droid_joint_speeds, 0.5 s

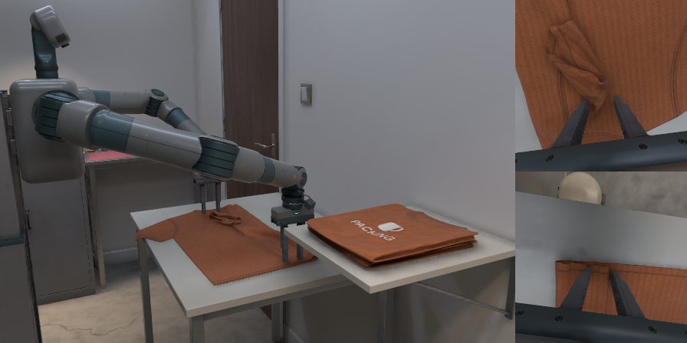R joints 75 39 -96 69 84 -71 -59, 703 -350 823, 0 0 -100, -100 0 0, 41. L joints 89 31 -120 94 -93 60 -26, 612 187 837, 0 0 -100, -100 0 0, 50. Torso joints 774. Base. Camera 61 -1531 1411, 40 89 -23, 91 -41 -1

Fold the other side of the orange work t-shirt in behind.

[-0.01, -0.01, 0.00, -0.02, 0.00, 0.01, -0.01, 0.68, -0.03, -0.01, 0.00, -0.02, -0.02, -0.01, 0.00, 0.61, 0.000, 0.000, 0.000, 0.000]
